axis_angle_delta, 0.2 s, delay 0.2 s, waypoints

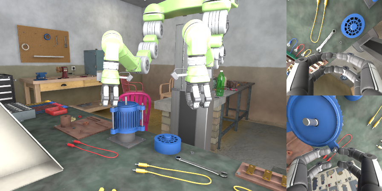R 612 -10 172, 7 -5 -100, 52 86 0, 15, tips 19 -16 131, 18 16 130, -18 15 130, -18 -15 131. L 470 306 193, -6 6 -100, -72 -69 0, 8, tips 18 12 131, 18 -12 131, -18 -6 130, -18 6 130. Base. Camera 1076 573 356, -75 -64 -18, -65 76 1

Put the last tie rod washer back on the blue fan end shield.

right position: 0.3 1.5 0.0; rotation: 0.00 0.00 1.00 53.7; thumb: 0.0 0.1 0.0; index: 0.0 0.0 0.0; middle: 0.0 0.0 0.0; ring: 0.0 0.0 0.0
left position: 4.9 -5.7 3.5; rotation: 0.01 0.03 1.00 19.1; gripper: 0.0; thumb: 0.0 -0.4 -0.2; index: 0.0 0.6 -0.3; middle: 0.0 0.3 -0.2; ring: 0.0 -0.3 -0.2
base: -0.1 0.0 0.0
